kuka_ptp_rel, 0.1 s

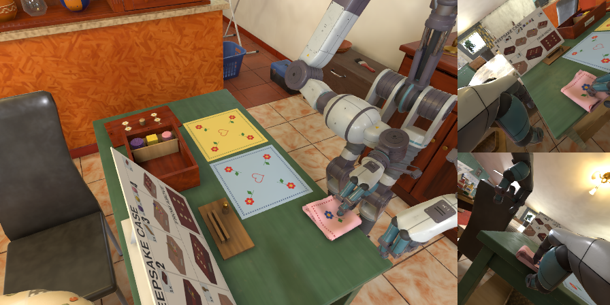R joints 31 16 -82 104 -49 -81 86, 481 153 6, 58 2 -82, 82 3 58, 14, tips 22 34 153, 23 81 155, 9 54 93. L joints 17 60 -24 119 44 -55 20, 552 323 104, 0 0 -100, -94 35 0, 33, tips 21 -21 153, 21 -95 154, 9 -54 93. Torso joints 553. Base. Camera 1061 368 695, -44 -60 -67, -81 59 0

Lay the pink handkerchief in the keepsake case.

R: PTP_REL {A1 -0.03, A2 0.07, A3 0.12, A4 0.50, A5 0.07, A6 -0.19, A7 -0.40}
R: GRIP(8.8)
R: SET_thumb({thumb_x 0.1, thumb_y 1.2, thumb_z 0.0})
L: GRIP(33.2)
